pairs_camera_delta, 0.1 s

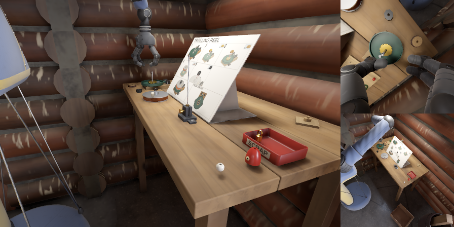R -135 -268 1045, -1 94 35, -88 -18 45, 45, tips 0 -34 159, 15 33 160, -15 33 161. Base. Camera 1083, 0 -93 -36

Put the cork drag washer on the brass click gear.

position x=-17 y=+1 z=+8 rotation rx=+0.5 ry=-15.4 rz=-5.9 grip=+1 thumb thumb_x=+0 thumb_y=+1 thumb_z=+0 index index_x=+0 index_y=+0 index_z=+1 middle middle_x=+0 middle_y=+0 middle_z=+0
